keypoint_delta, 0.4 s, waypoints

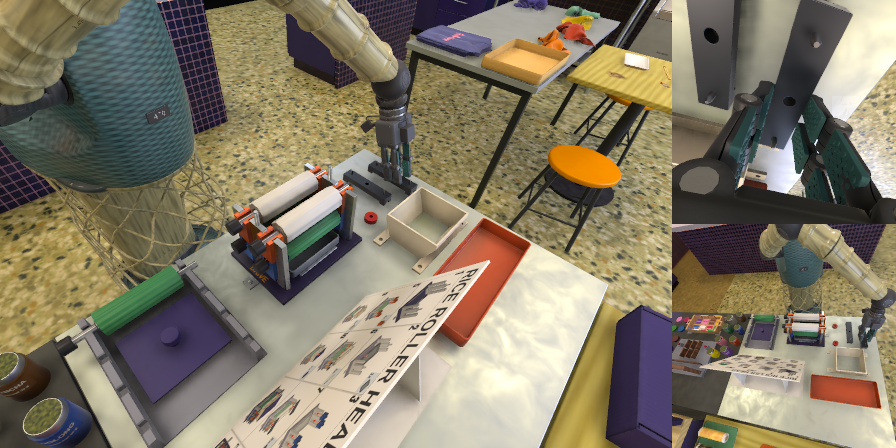R 187 535 690, 22 95 -21, 68 1 73, 30. Base. Camera 1432, 4 73 68, 100 -5 0

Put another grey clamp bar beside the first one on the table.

R500510500491499489510499510 B500500500
